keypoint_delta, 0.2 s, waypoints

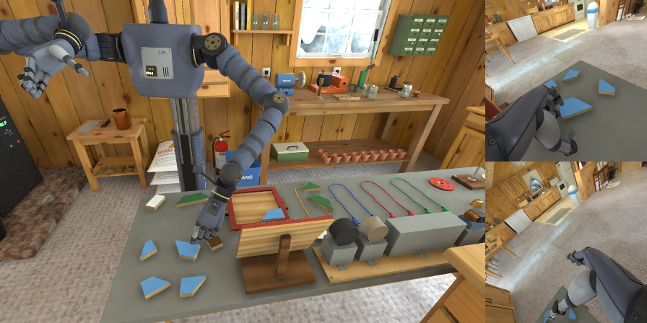R -442 118 572, 60 52 -61, -77 17 -61, 96, tips 15 -12 123, 21 106 124, 4 106 125, -13 107 122, -28 104 102. L -138 577 515, -40 91 7, 16 -1 99, 34, tips 15 -13 110, 15 -81 111, 6 -44 74, -10 -40 66, -22 -39 60. Base. Camera 1428, 1 51 86, 100 -2 0

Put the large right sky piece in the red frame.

R500500500499500500500500500t500500500 L473515467502499506496499498t501500500i500500500m500500500r500500499l500500499 B500500500
